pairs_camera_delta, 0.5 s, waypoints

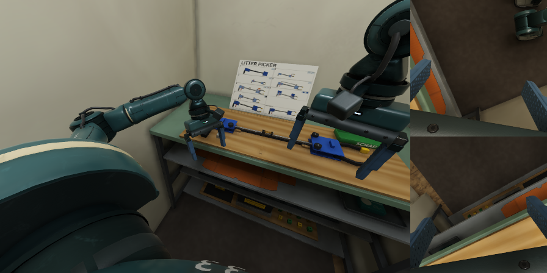R 237 39 303, 0 80 60, -75 -40 53, 110. L 14 46 537, 23 91 35, -85 36 -38, 110. Base. Head 42 37. Camera 450, 0 -80 -60

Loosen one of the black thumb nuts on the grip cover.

R: position x=+0 y=+0 z=+0 | L: position x=+41 y=-3 z=-14 rotation rx=+8.9 ry=+27.7 rz=+16.0
